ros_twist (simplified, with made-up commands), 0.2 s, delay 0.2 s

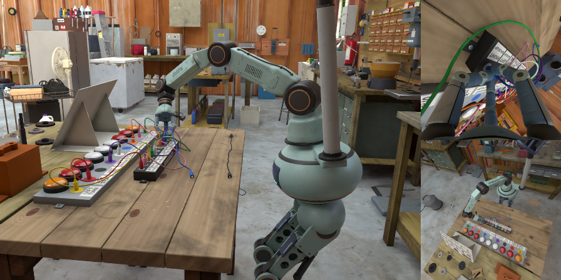R 529 -106 58, -13 66 -74, -9 74 67, 0, tips 0 -2 140, 11 2 145, -9 5 144. Base. Camera 200 1369 464, 9 -96 -27, -100 -9 1

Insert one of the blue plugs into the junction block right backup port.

twist: {linear: {x: 0.000, y: 0.000, z: 0.000}, angular: {x: 0.00, y: 0.00, z: 0.00}}
gripper: {position: 0.025}
thumb: {thumb_x: 0.000, thumb_y: 0.000, thumb_z: 0.000}
index: {index_x: 0.000, index_y: 0.000, index_z: 0.000}
middle: {middle_x: 0.000, middle_y: 0.000, middle_z: 0.000}
cmd_vel: {linear: {x: 0.000, y: 0.000}, angular: {z: 0.00}}
